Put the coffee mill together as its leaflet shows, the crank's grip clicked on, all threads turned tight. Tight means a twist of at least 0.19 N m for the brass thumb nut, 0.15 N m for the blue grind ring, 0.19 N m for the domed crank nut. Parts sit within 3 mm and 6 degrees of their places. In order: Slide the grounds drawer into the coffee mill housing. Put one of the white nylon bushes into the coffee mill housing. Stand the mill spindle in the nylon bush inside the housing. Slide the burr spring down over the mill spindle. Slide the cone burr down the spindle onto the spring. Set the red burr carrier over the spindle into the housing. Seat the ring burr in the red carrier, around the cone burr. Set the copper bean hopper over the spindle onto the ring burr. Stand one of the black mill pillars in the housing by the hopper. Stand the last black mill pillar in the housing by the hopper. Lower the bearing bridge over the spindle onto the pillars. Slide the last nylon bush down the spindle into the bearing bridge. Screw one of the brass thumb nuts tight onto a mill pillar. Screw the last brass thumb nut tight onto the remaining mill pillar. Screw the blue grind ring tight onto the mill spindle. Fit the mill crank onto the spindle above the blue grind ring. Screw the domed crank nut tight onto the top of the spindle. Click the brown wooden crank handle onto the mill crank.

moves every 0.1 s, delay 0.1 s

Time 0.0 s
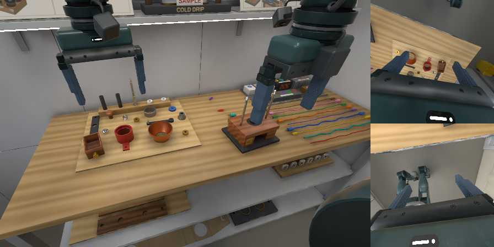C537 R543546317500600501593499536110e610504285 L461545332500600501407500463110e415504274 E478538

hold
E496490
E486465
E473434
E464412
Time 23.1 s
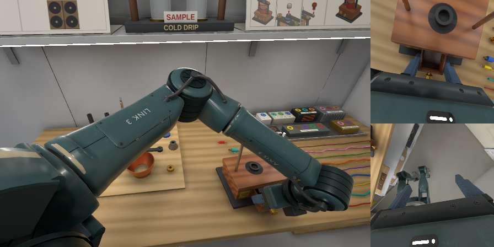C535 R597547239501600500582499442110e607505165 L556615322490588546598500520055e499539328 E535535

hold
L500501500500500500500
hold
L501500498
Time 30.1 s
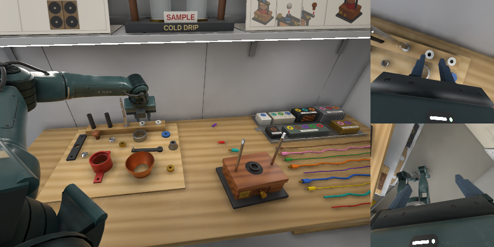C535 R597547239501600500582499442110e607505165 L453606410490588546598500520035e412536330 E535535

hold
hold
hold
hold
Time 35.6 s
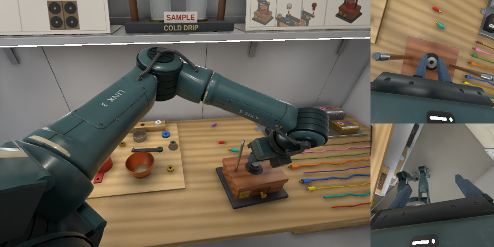C535 R597547239501600500582499442110e607505165 L551597342491588547598499521025e486531335 E535535

L500504501
L500505501
L501505500
L501504500
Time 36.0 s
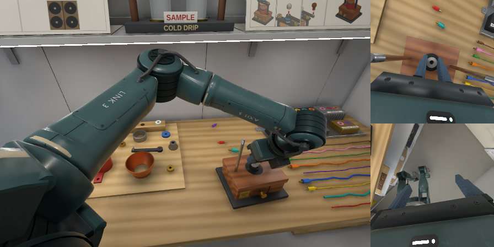C535 R597547239501600500582499442110e607505165 L551599342491588547598499521025e486531335 E535535

L500504500
L500504500
L500505500
L500505501
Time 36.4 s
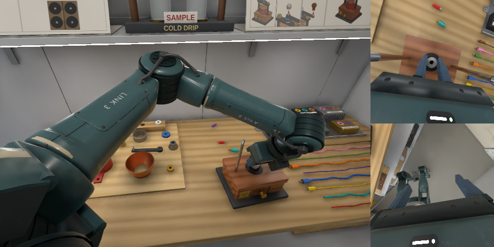C535 R597547239501600500582499442110e607505165 L551601342491588547598499521025e486533335 E535535

L500503500
hold
hold
L500502500500500500510
L500502500500500500509
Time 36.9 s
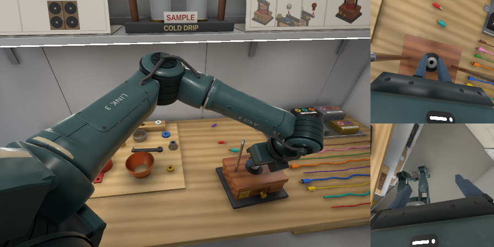C535 R597547239501600500582499442110e607505165 L551601342491588547598499521025e486533335 E535535

hold
hold
L500498497
L501495492
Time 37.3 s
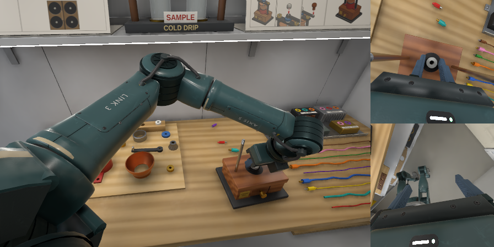C535 R597547239501600500582499442110e607505165 L551602342491588547598499521034e486533335 E535535

L502492484
L500489476
L489490471
L473495469500501500500e489490503
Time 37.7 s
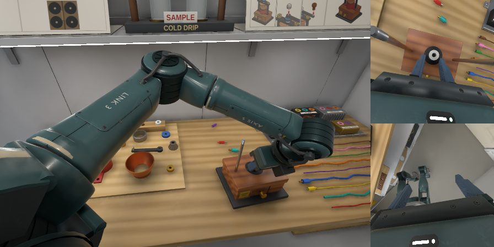C535 R597547239501600500582499442110e607505165 L551599336491588547598499521034e488532334 E535535

L459501472
L449503474499501501500
L446504485499501501500
L446505503
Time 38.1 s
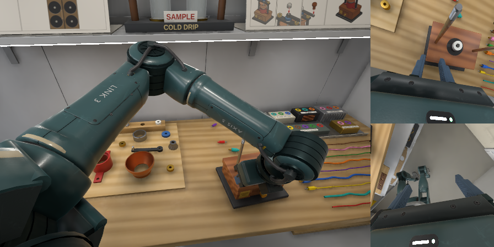C535 R597547239501600500582499442110e607505165 L536598323492588547598499519034e480528336 E535535

L448505521
L450504535499501500500e435499506
L452504541e431499500
L452504543500501501500
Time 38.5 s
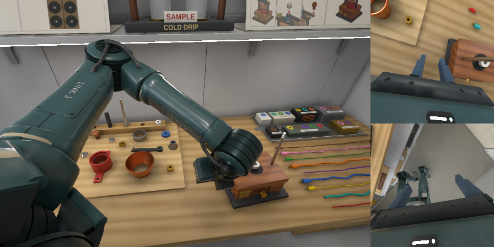C535 R597547239501600500582500442110e607505165 L513600330492588546598499518034e456528341 E535535

L452504544500501501500
L453503544500501500500
L452504544500501500500e439511477
L451504544e447511474
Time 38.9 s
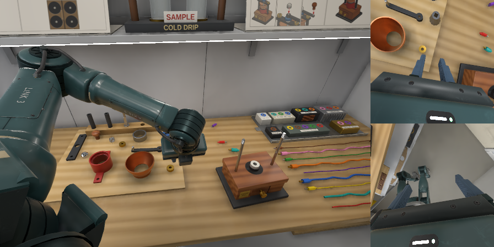C535 R597547239501600500582500442110e607505165 L493601349493588546599499516034e426531336 E535535

L453504543500501501500e455513474
L453504544500502500500e461517473
L452504544e466517474
L452503543501501500500
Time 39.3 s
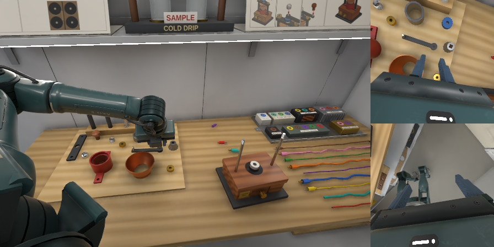C535 R597547239501600500582500442110e607505165 L470604371494589546599499514034e402539322 E535535

L452503544501501501500
L453503544
L453504543500501500500
L456503541500502500500
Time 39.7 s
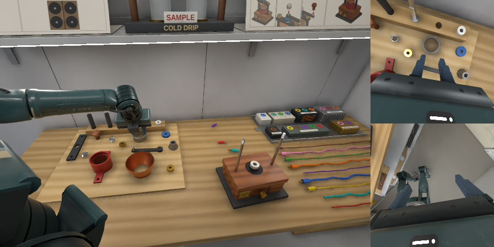C535 R597547239501600500582500442110e607505165 L451605388494588546599500513034e397542317 E535535

L463502534
L475502524
L487500513
L496500505
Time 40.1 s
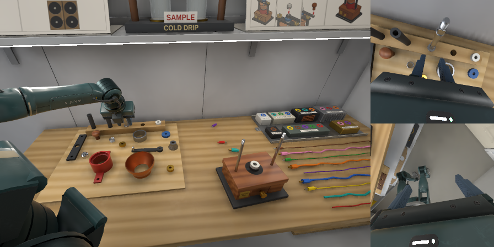C535 R597547239501600500582499442110e607505165 L436606402495589546599500511034e396542317 E535535

L499500501
hold
hold
L500502503500501500495
L500505507501502500500
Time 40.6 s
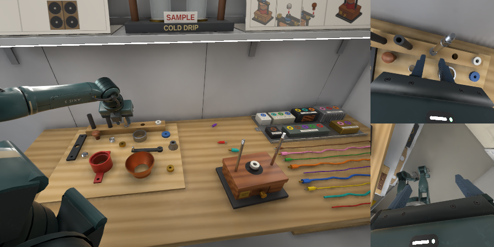C535 R597547239501600500582499442110e607505165 L434606404495588546599500511034e396542317 E535535

L499510512501503500500
L499512516501504500500
L499510515
L499507510500502500500
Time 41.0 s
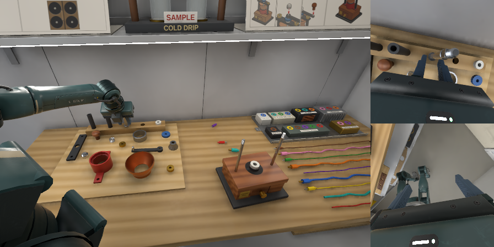C535 R597547239501600500582499442110e607505165 L434610408497588547600500507029e399542320 E535535

L500503505
hold
hold
hold
L500500500501500500471
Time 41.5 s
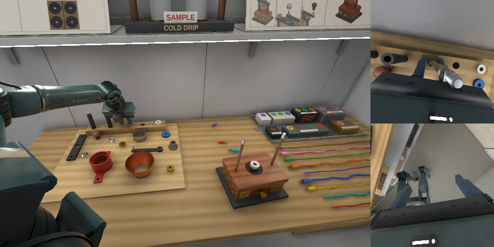C535 R597547239501600500582499442110e607505165 L434612411498588547600500505029e401542322 E535535

hold
L500500499500500500500
hold
hold
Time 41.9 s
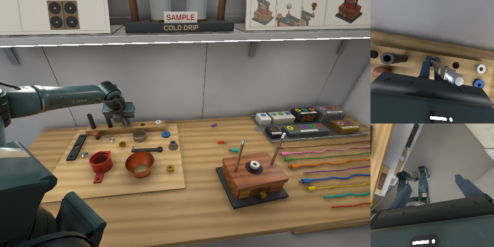C535 R597547239501600500582499442110e607505165 L434612411498588548600500505011e401542321 E535535

hold
L500497500
L500491500
L500483500
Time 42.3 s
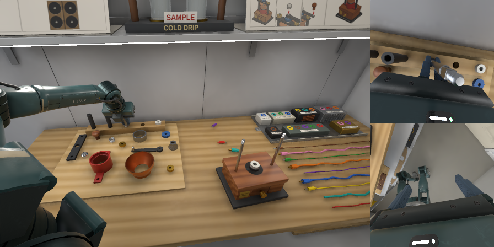C535 R597547239501600500582499442110e607505165 L434611411497588548600500505011e401542321 E535535

L500477500
L506476497
L516481491
Re500501500 L529483484500499500500e501494501
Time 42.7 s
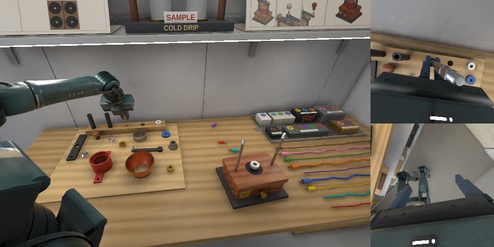C535 R597547239501600500582499442110e607505165 L436602410498588548600500505011e399541320 E535535

L542481476500498500500
L550478472500498500500
L552478470499498500500
L552478470499498500500
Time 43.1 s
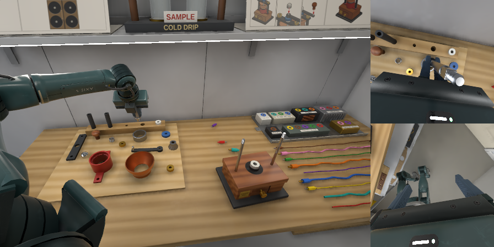C535 R597547239501600500582499442110e607505165 L454593399496588548600500508011e401538321 E535535

L553478469500498500500e521485516
L553478469500498500500e525481517
L552478470500498500500
L552478470499498500500
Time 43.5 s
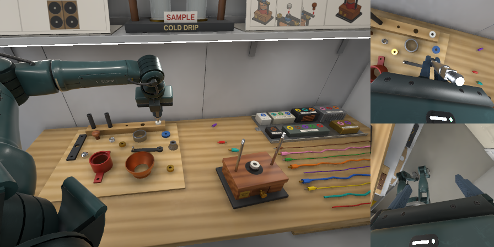C535 R597547239501600500582499442110e607505165 L476584386495588548599500511011e409532328 E535535

L553478470
L552478469500498500500
L552478470500498499500e545477512
L553479470500498499500e549477509
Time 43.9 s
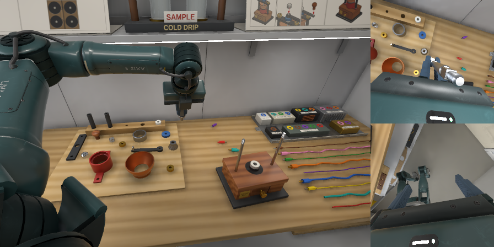C535 R597547239501600500582499442110e607505165 L499574372494588547599500514011e426525335 E535535

L553480470500498500500e552479506
L552488470500498500500e553484503
L550499471e552491501
L549514471500498500500e553498499
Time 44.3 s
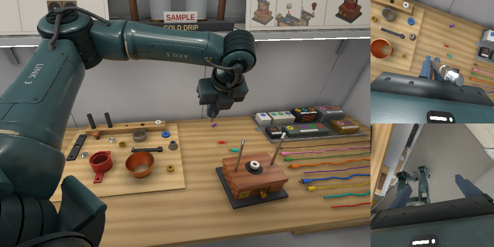C535 R597547239501600500582499442110e607505165 L521568359492588547599499517011e448516338 E535535

L548526472
L547532473500498499500
L543531475
L536528479500499499500
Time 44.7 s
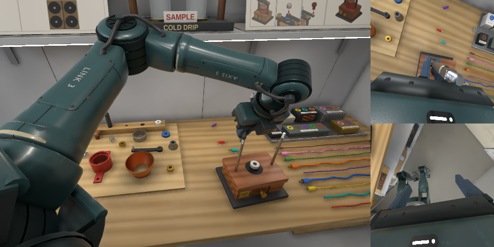C535 R597547239501600500582499442110e607505165 L542579347491588547598499520011e471518336 E535535

L524524485
L513520492
L505515497
L501509500
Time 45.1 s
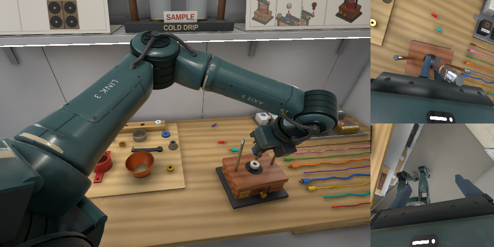C535 R597547239501600500582499442110e607505165 L551589342491588547598499520011e485524334 E535535

hold
L499500500
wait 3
L500500500
L500502500
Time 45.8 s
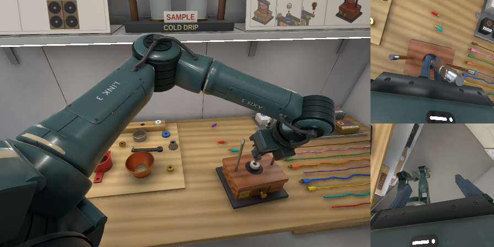C535 R597547239501600500582499442110e607505165 L551591342491588547598499520011e485525334 E535535

L500504501
L500504501
L501504500
L501504500
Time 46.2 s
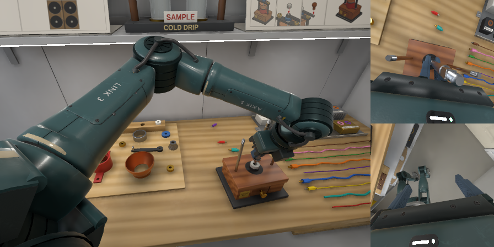C535 R597547239501600500582499442110e607505165 L551592342491588547598499520011e485526334 E535535

L500504500
L500504500
L500505499
L499505500
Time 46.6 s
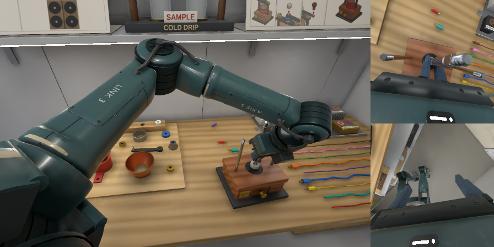C535 R597547239501600500582499442110e607505165 L551594342491588547598499520010e486527334 E535535

L500505499
L500504500
L500504500
L500504500
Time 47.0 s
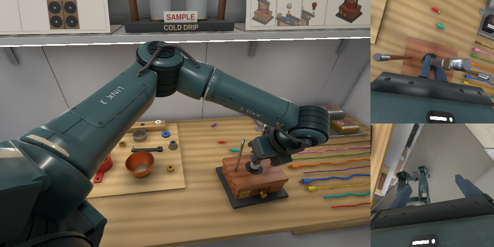C535 R597547239501600500582499442110e607505165 L551596342491588547598499520011e486528334 E535535

L500503500
hold
hold
hold
L500500500500500500529
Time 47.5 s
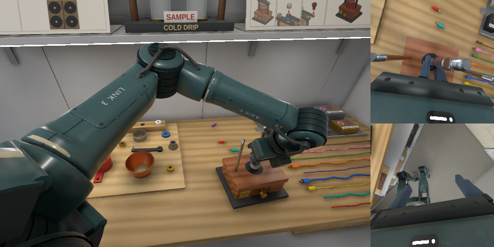C535 R597547239501600500582499442110e607505165 L551597342491588547598499520011e486529334 E535535

hold
hold
hold
hold
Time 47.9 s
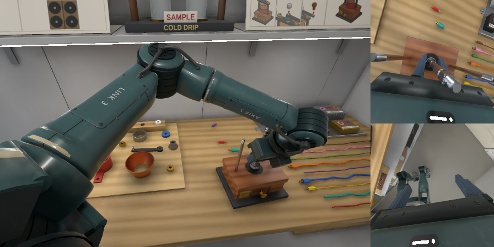C535 R597547239501600500582499442110e607505165 L551597342491588547598499520038e486529334 E535535

hold
L500499497
L501497492
L501493485
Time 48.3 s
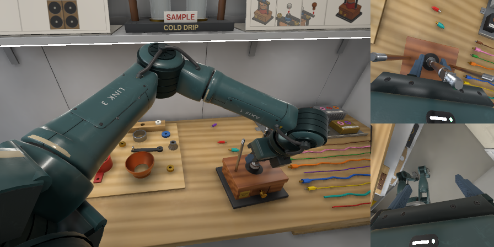C535 R597547239501600500582499442110e607505165 L551597342491588547598499520040e486529334 E535535

L500489478
L489491477
L472497482e484491505
L455504487e470491510
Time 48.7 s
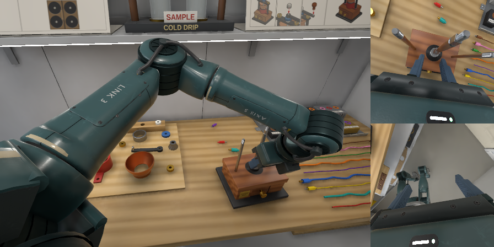C535 R597547239501600500582500442110e607505165 L550594334491588547598499520040e487526333 E535535

L445507490e460496513
L440509497e453500513
L439509507499499501500
L443509517
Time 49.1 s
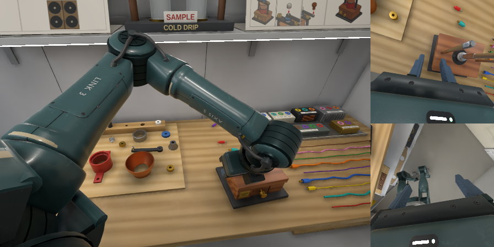C535 R597547239501600500582500442110e607505165 L528596330492588547598498520040e470524338 E535535

L445509526
L445508532e431507497
L446508534e431507490
L447508534e432510484
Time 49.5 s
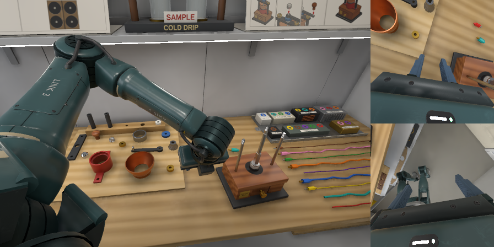C535 R597547239501600500582500442110e607505165 L504600340491588546598499521040e443527340 E535535

L447508534e431521477
L447507534
L446508535
L447507535500500500500
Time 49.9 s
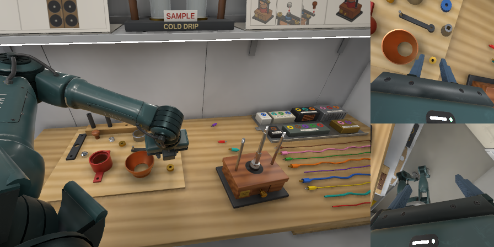C535 R597546239501600500582500442110e607505165 L481603355491588546598499521040e414533331 E535535

L446508535
L447507535
L447507534
L447507534500500501500
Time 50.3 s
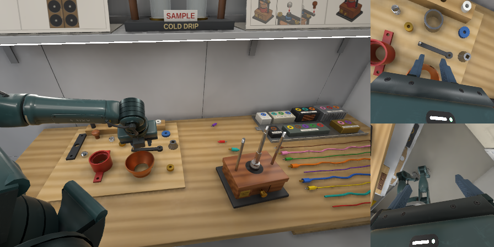C535 R597546239501600500582499442110e607505165 L458606370491588546598499521040e395542316 E535535

L447508534
L449507533
L450507532
L459506526
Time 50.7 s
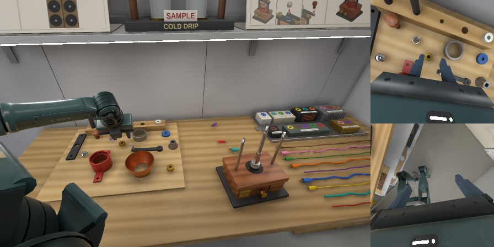C535 R597546239501600500582499442110e607505165 L435609385490589546598500521040e389546307 E535535

L472503518
L485501511
L494501504
hold
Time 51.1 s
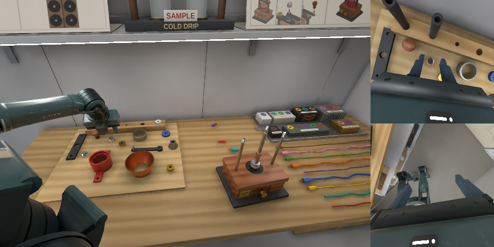C535 R597546239501600500582499442110e607505165 L422611393490588546598500521040e388546306 E535535

L500500500
hold
L501502500
L501505500
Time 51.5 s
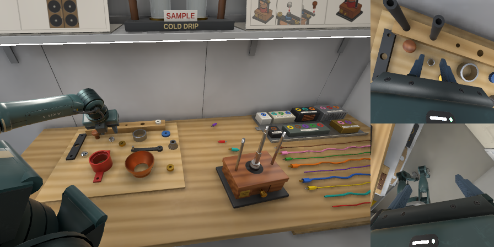C535 R597546239501600500582499442110e607505165 L421611394490588546598500521040e388546306 E535535

L500510499
L500516499
L501517499
L501513500
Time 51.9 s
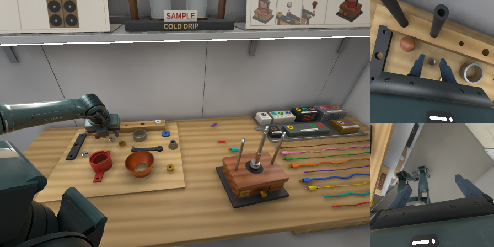C535 R597546239501600500582499442110e607505165 L422616393490588546598500521040e389545307 E535535

L500508500
hold
hold
hold
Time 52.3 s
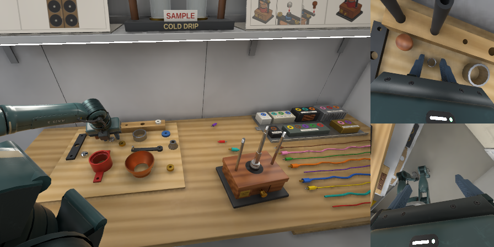C535 R597546239501600500582499442110e607505165 L422619393490588546598500521040e390545308 E535535

L500500500500500500460
hold
hold
hold
hold
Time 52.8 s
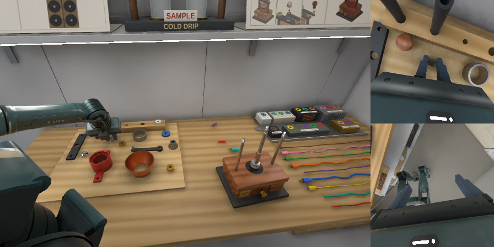C535 R597546239501600500582499442110e607505165 L422619393490588546598500521022e390545308 E535535

hold
L500496500
L500490500
L504483498
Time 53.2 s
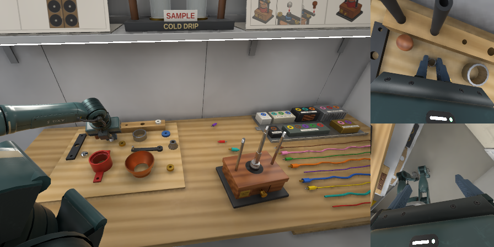C535 R597546239501600500582499442110e607505165 L422618393490588546598500521021e389545308 E535535

L511478496
L524476492
L538477486
L549477481
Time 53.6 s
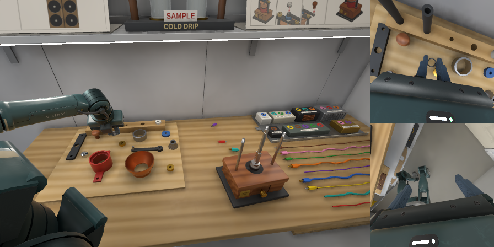C535 R597546239501600500582499442110e607505165 L429609391490588546598500521021e389545307 E535535

L555476478
L557476478
L558476478e522486526
L558475477e527482528
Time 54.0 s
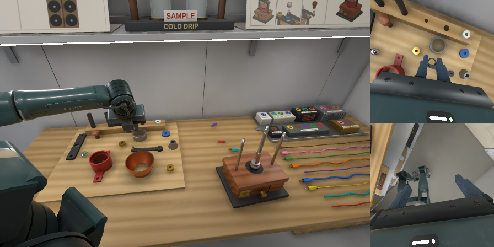C535 R597546239501600500582499442110e607505165 L453599381490588546598500521021e394543314 E535535

L557475478e532481530
L556477478e538481530
L558476478e542479529
L558475478e546477526
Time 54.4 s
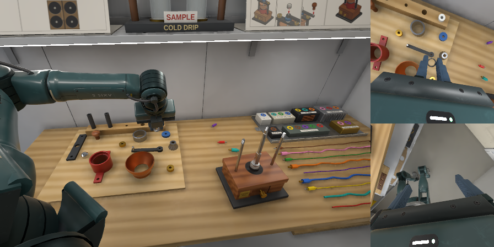C535 R597547239501600500582499442110e607505165 L477588371490588546598500521021e408535327 E535535

L558476477
L557475478
L557476478
L558476478501500499500e558478508
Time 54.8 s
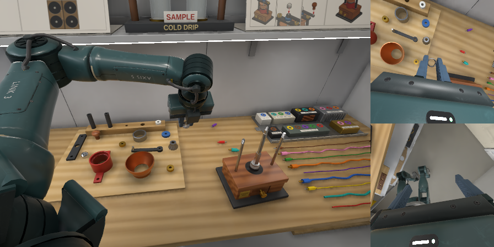C535 R597547239501600500582499442110e607505165 L502577361490588546598500521021e430526337 E535535

L557476478
L558474478
L557475478
L557476478
